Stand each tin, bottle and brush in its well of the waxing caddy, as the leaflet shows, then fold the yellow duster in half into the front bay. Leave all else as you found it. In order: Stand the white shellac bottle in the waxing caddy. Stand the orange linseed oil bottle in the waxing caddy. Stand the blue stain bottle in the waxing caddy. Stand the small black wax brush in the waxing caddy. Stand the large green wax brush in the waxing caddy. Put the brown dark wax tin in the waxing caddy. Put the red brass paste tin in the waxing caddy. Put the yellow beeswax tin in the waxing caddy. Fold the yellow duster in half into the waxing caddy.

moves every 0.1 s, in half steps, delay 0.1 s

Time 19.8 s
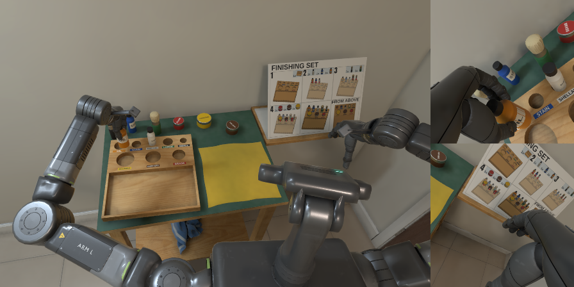C549 R600654385500600500492500600096t515488623i521606624m504606625r487607622l472604602e663606308 L420679416500600500510500400029t515478624i524433626m506433625r489457556l478458551e412652317

L471526519e504502507
L490526506
L500514500
L502504499
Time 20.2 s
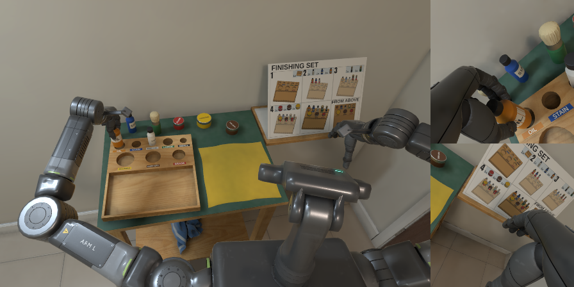C549 R600654384500600500492500600096t515488623i521606624m504606625r487607622l472604602e663606308 L417684418500600500510500400029t515478624i524433626m506433625r489457556l478458551e412653318

Lt501479495
hold
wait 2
L503496497
L506496498
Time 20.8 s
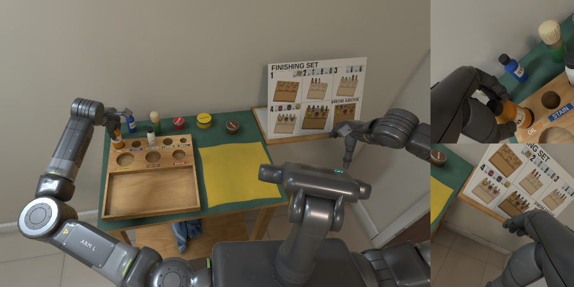C549 R600654384500600500492500600096t515488623i521606624m504606625r487607622l472604602e663606308 L417684418500600500510500400029t515478625i524434626m506433625r489457556l478458551e412653318

hold
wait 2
L502498499
L501500502502500499500
L500504503
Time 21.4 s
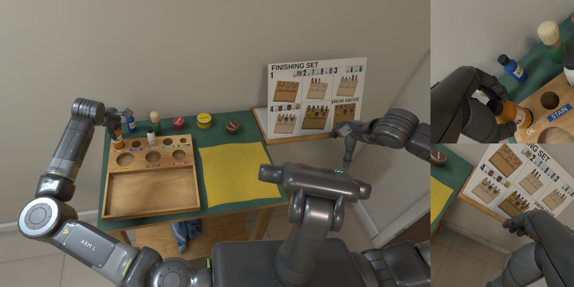C549 R600654384500600500492500600096t515488623i521606624m504606625r487607622l472604602e663606308 L417684418500600500510500401029t515478625i524434626m506433625r489457556l478458551e412653318

L501508502
L502508499
L502508499
L502506499
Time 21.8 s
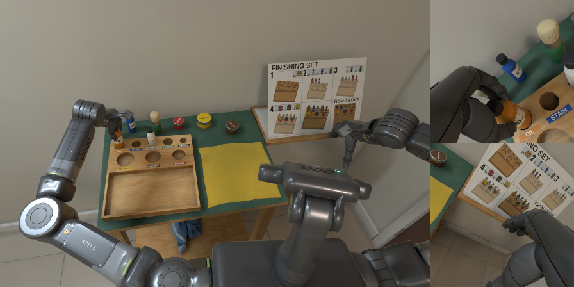C549 R600654384500600500492500600096t515488623i521606624m504606625r487607622l472604602e663606308 L417686419500600501510501401029t515478625i524434626m506433625r489457556l478458551e412654318

L502508499
L502508499
L500508497
L502508499
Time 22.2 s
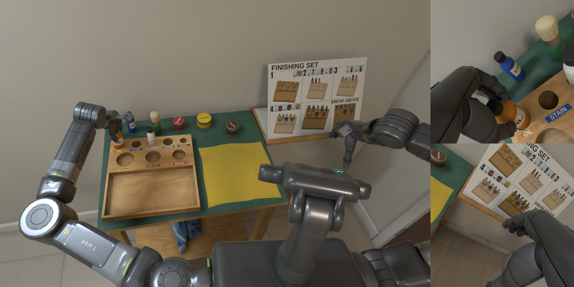C549 R600654384500600500492500600096t515488623i521606624m504606625r487607622l472604602e663606308 L417689419500600501510501401029t515478625i524434626m506433625r489457556l478458551e412655318

L502508499
L502508499
L502508499
L503506497
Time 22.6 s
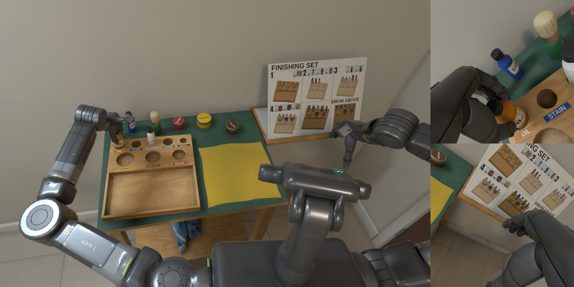C549 R600654384500600500492500600096t515488623i521606624m504606625r487607622l472604602e663606308 L417691419500600501510501401029t515478625i524434626m506433625r489457556l478458551e412656318

hold
hold
hold
Lt501484497i499508498m500507498
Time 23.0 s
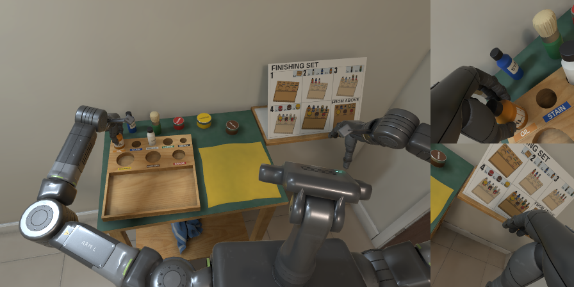C549 R601654384500600500492500600096t515488623i521606624m504606625r487607622l472604602e663606308 L417691419500600501510501401032t514479625i524433626m506432625r489457556l478458551e412656317

L500502497t500494499i500503499m500502499
Lt500501500i500499500m500499500
L500500497t500501500i500499500m500499500
L502498499t500501500i500498500m500499500
L502492499t500502500i500498500m500498500
L500480497t500505500i499493500m500494500r500501501l500501501
L502466499t500510500i500488500m500488500r500501502
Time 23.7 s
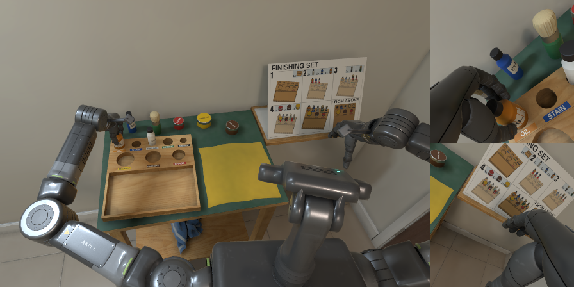C549 R600654385500600500492500600096t515488623i521606624m504606625r487607622l472604602e663606308 L417690419500600501510501401038t514482625i524429626m506429625r490457556l478458551e412655318

L507444505t501508500i500489500m500489500r500502506l501502505
L513428513t501504500r500501504l501501503
L522440529500496500500m501498500r500501506l501501506
L530466542500494500500t500499500r500501505e527478548
